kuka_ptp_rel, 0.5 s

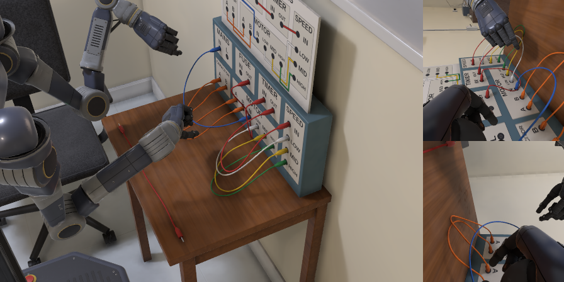R joints -59 19 54 107 33 -71 -102, 514 1 109, 75 15 -64, -2 98 20, 11, tips 15 28 125, 15 66 126, 6 43 74, -10 40 67, -21 39 60. L joints 0 44 25 102 38 -110 -106, 557 212 234, 76 1 -64, -1 100 0, 12, tips 15 -28 125, 15 -66 125, 6 -44 74, -10 -40 66, -21 -39 60. Torso joints 526. Base. Camera 137 -1064 1120, 27 67 -69, 91 -41 -3

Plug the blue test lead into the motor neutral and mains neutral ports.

R: PTP_REL {A1 15.40, A2 18.42, A3 -3.82, A4 -22.63, A5 -5.12, A6 -0.76, A7 -11.72}
R: GRIP(11.6)
L: PTP_REL {A1 -0.05, A2 -0.18, A3 0.05, A4 0.28, A5 0.07, A6 -0.04, A7 0.02}
L: GRIP(11.6)
SET_torso({t1 0.9})
